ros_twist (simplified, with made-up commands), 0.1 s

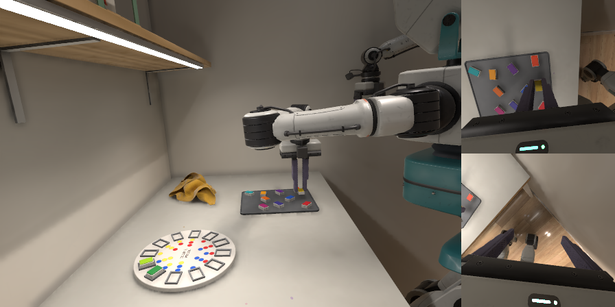R 407 -170 997, 0 0 -100, 0 -100 0, 128. L 427 192 823, 8 -6 -99, -55 -84 0, 19. Camera -257 863 1165, 84 -49 -21, -52 -85 -8

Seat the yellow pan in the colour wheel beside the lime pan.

right_twist: {linear: {x: 0.000, y: 0.000, z: 0.000}, angular: {x: 0.00, y: 0.00, z: 0.00}}
right_gripper: {position: 0.128}
left_twist: {linear: {x: -0.006, y: 0.129, z: 0.046}, angular: {x: 0.00, y: -0.01, z: 0.47}}
left_gripper: {position: 0.013}
